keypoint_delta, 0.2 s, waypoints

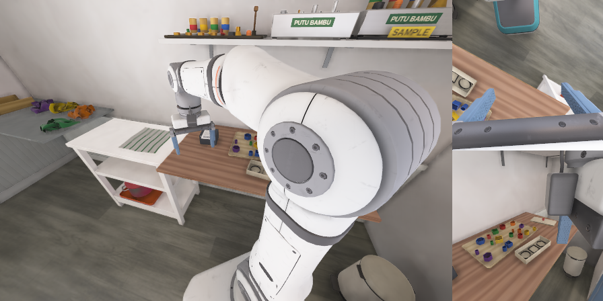R -107 317 422, 0 100 0, -94 0 -34, 110. Base. Camera 645, 0 62 79, 100 0 0

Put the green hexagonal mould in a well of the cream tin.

R501500501 B542497449
